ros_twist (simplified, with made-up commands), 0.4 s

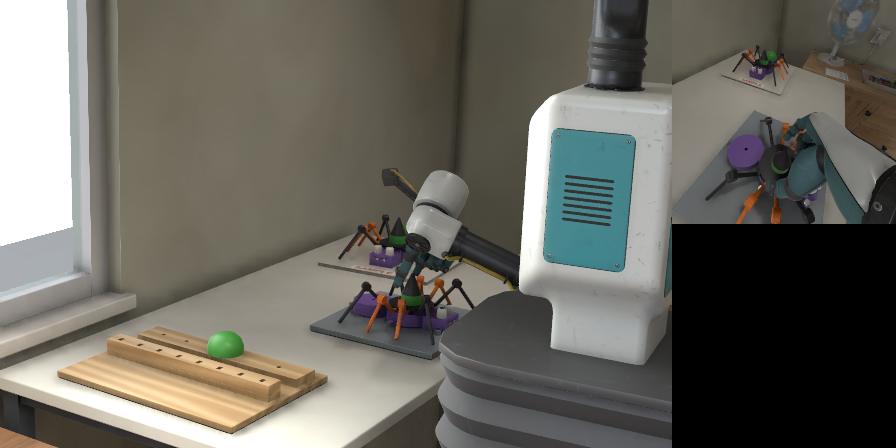R 423 -458 100, 42 -1 -91, -3 -100 -1, 43, tips 14 7 124, 16 87 125, 7 43 70, -10 41 61, -22 40 55. Base. Camera -298 1294 663, 43 -87 -24, -89 -45 3

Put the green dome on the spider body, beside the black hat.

twist: {linear: {x: 0.113, y: 0.213, z: 0.074}, angular: {x: 0.01, y: 0.00, z: 0.89}}
gripper: {position: 0.044}
thumb: {thumb_x: 0.001, thumb_y: 0.003, thumb_z: 0.000}
index: {index_x: -0.002, index_y: -0.001, index_z: 0.001}
middle: {middle_x: -0.003, middle_y: 0.001, middle_z: 0.002}
ring: {ring_x: 0.000, ring_y: 0.000, ring_z: 0.007}
little: {little_x: 0.001, little_y: 0.000, little_z: 0.002}
cmd_vel: {linear: {x: 0.000, y: 0.000}, angular: {z: 0.000}}
